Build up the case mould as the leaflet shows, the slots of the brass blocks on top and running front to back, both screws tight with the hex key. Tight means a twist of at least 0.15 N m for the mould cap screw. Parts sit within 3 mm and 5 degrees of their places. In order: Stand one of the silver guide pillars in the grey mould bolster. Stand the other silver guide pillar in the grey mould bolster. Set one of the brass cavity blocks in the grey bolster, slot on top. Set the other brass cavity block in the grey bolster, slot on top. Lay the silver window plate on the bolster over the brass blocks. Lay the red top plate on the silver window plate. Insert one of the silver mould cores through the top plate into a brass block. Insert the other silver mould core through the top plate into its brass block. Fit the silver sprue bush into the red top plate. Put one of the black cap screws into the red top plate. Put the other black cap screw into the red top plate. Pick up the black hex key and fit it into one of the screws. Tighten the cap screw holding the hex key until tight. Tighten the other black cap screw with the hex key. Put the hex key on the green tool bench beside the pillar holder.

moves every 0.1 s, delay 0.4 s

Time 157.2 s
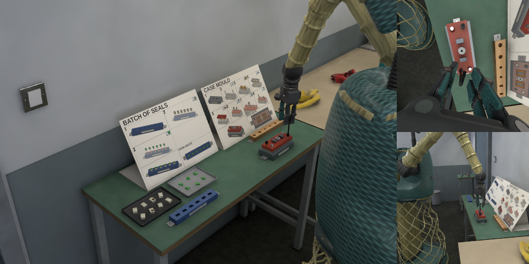C530 R605728667500600499469501595032e625565611

R501499500500499500468
R503499500500503500500
R502499502500522500500
R500500505500541500500
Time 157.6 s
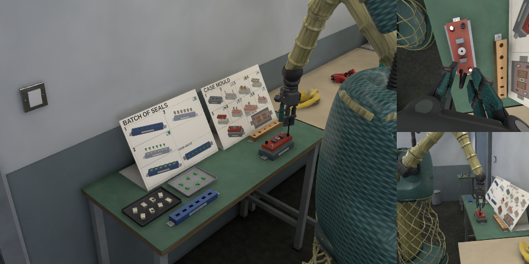C530 R605729667500600499469501595032e625566612

R499500506500550500500
R501500505500551500500
R503500505501549500500e474510486
R504500504500546499528e484507492
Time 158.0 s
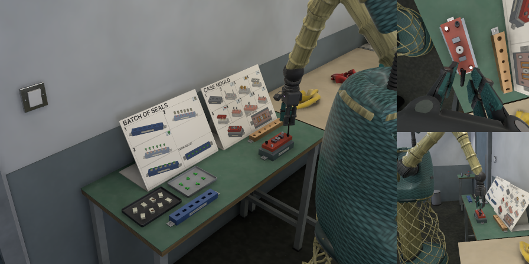C530 R606728668500600499491501600032e623566611

R503500503500530499500e492504496
R501500501500512500500
hold
R500500499500498499537
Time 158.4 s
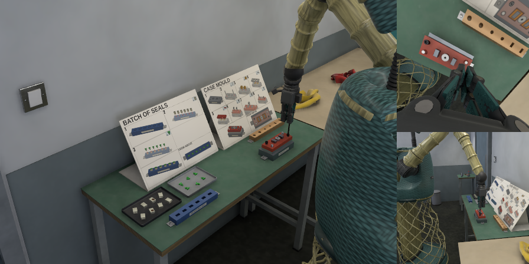C530 R606728671500600500562500579005e611570605

R500500500500479499500
R500500500500456500500
R500499500500444500500
R501499500500441500500
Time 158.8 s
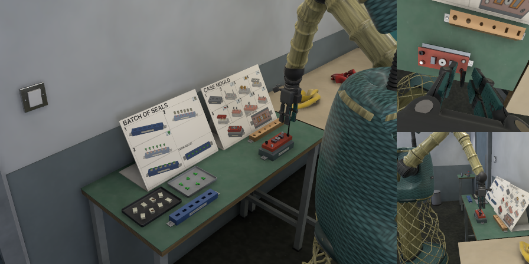C530 R607729671500600500575500566038e610571605

R499499500500441500500e539493522
R499500500500441500500
R501500501500442501500
R501500500500442500500
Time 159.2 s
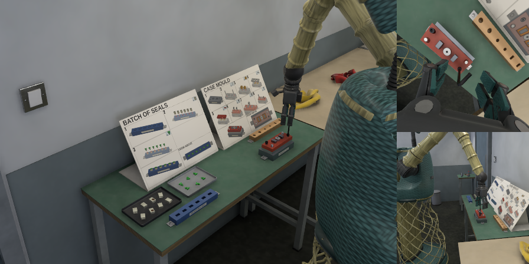C530 R607729671501600500519500598072e618569609

R500500499500441500500
R499500499500441500488
R500499500500442500500
R500499500500442500460e537507520
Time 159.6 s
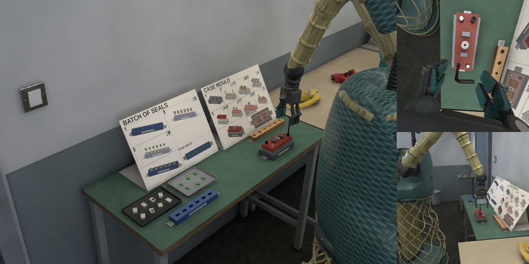C530 R607729671500600500435500576072e634567618

R500500500500442500470
R500500500500443500500
R500500500500461500500
R500500500500485500500
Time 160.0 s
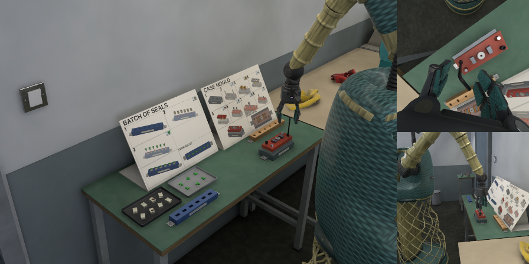C530 R607729671500600500400500496055e648568626

hold
hold
R499500500500501500470
R500500500500504500500
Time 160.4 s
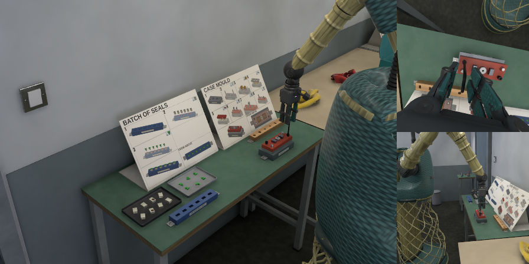C530 R607729671500600499425500434030e662572633

R502500501500522500500
R504500502500542500500e479492489
R505499502500551500500e474492486
R506499501500553499500e471492484
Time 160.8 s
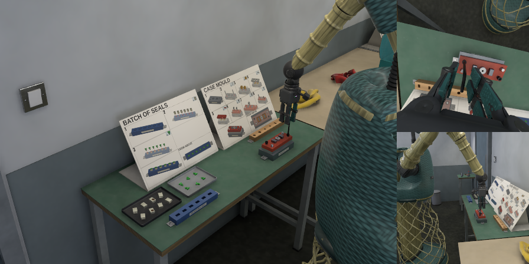C530 R607729671500600499424500434024e662572634

R506500500500553499500
R506500498500552499500
R506499497501552499500
R505499496501552499500
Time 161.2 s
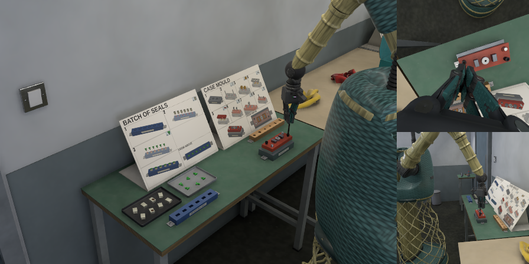C530 R609729672500600499400500490005e655569630

R504500495500552499500
R503500494500552499500e470499482
R502500493500552499500
R501500493500549499528
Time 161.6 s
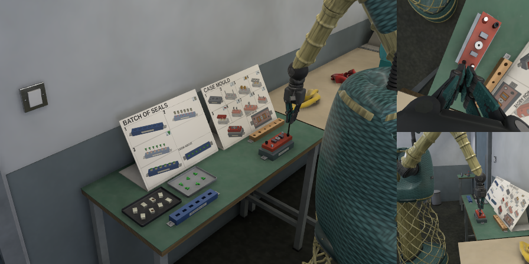C530 R612729671499600500424500565005e643566623

R500500496500530499500
R500499499499510499500
hold
R501500500500495500538
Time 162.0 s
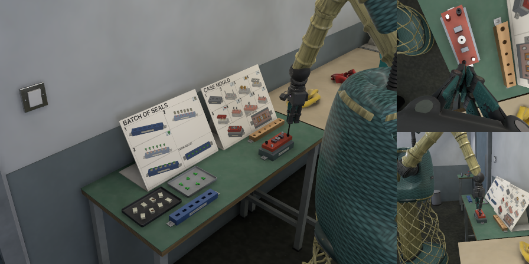C530 R613729669500600500493500600005e631565615

R500500499500475500500
R500500499500453500500
R500500500500442500500
R501500501500441500500e535499519
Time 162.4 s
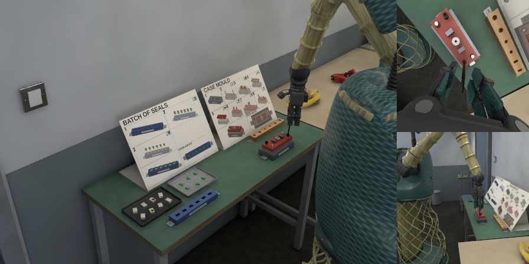C530 R613729668500600499510501600038e625566612

R500499501500441500500
R499499500500441500500
R499500499500442500500
R500500499500442500500
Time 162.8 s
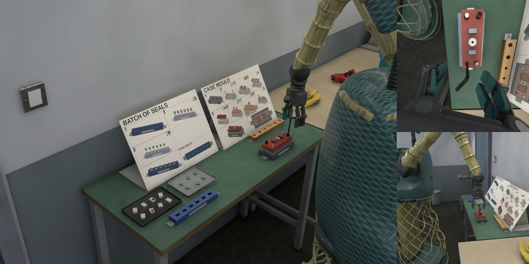C530 R613729668501600499443501582072e634565617

R501500500500441500500e540508520
R500500500500441500488
R500500500500442500500
R500500500500442500464
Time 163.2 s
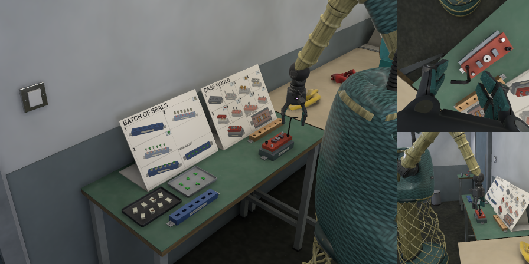C530 R613729668501600500400501507072e649566624

R500499499500442500500
R500500500500446500500e540519518
R501500500499466500500
hold
